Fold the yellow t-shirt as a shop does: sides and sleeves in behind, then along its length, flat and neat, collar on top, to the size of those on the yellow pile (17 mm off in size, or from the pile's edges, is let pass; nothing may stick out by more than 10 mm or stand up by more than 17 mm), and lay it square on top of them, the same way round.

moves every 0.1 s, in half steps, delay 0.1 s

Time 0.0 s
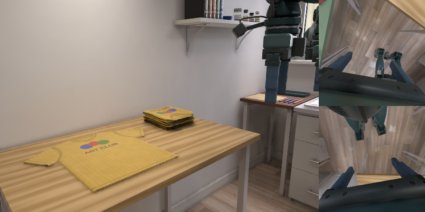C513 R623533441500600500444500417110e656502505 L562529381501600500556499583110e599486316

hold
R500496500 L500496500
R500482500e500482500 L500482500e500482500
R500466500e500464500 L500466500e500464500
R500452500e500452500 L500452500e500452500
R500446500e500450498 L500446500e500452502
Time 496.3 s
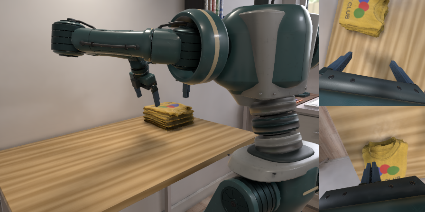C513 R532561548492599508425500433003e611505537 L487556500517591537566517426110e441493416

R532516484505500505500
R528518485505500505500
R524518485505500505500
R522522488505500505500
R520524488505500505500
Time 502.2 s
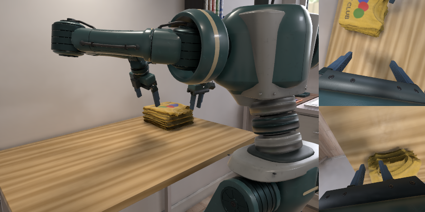C513 R540571542487598515425500434049e622510537 L487555500517591537566517426110e441493416

R487472494495498495540
R487474494495500495540
R483476497495500497540
R476478502495500497534
R469480506495500497500
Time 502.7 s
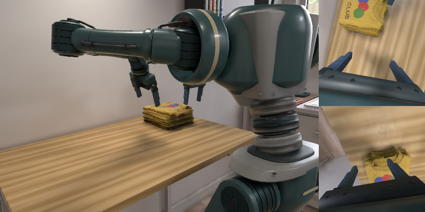C513 R536565541490599510425500433094e616507537 L487555500517591537566517426110e441493416

R461480511497500496500
R456480514497500496500
R448482518497500496500
R444484518495500497500
R447486520
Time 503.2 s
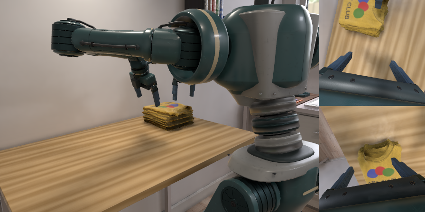C513 R524560545494600507425500433110e602505536 L487555500517591537566517426110e441493416

R452490517498500498500
R462494515
R472496511500500498500
R485498507
hold
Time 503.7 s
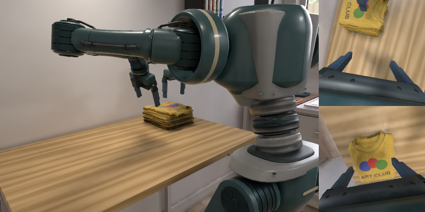C513 R515558548496600505425500433110e592504533 L487556500517591537566517426110e441493416

hold
hold
R505494495
R512488490502500502500
R521482482503500504500
R528478476505502505500
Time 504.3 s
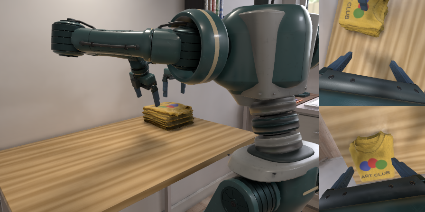C513 R517556546494600507425500433110e595503534 L487555500517591537566517426110e441493416

R532474474505500505500
R531472472505500505500
R533470471505500503500
R533470469505500503500
R533472469505500505500
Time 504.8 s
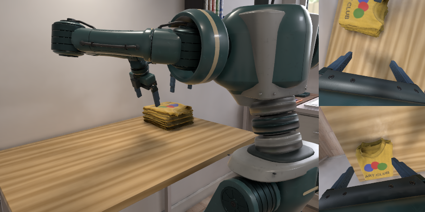C513 R526549539490599512425500434110e606499537 L487556500517591537566517426110e441493416

R533472471505500505500
R533472471505500505500
R533472471503500504500
R531472472503500504500
R530474474505500503500
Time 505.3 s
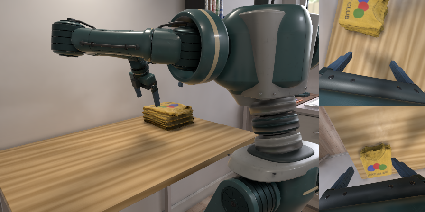C513 R534541531485598516425500434110e616496537 L487556500517591537566517426110e441493416

R523480481
R516486487502502502500
R507494493
hold
R500500500
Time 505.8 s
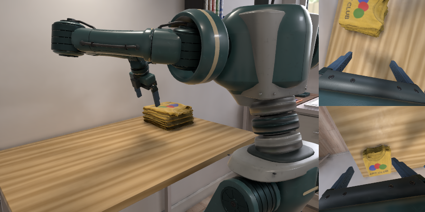C513 R538538528484597519425500434110e619495537 L487555500517591537566517426110e441493416

hold
hold
hold
hold
hold
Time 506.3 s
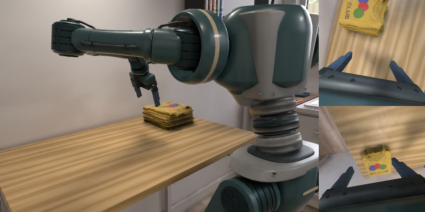C513 R538538528484597519425500434110e619495537 L487555500517591537566517426110e441493416

hold
hold
hold
hold
hold
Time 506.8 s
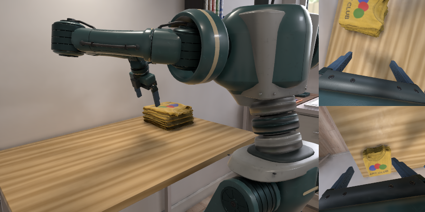C513 R538538528484597519425500434110e619495537 L487555500517591537566517426110e441493416

done
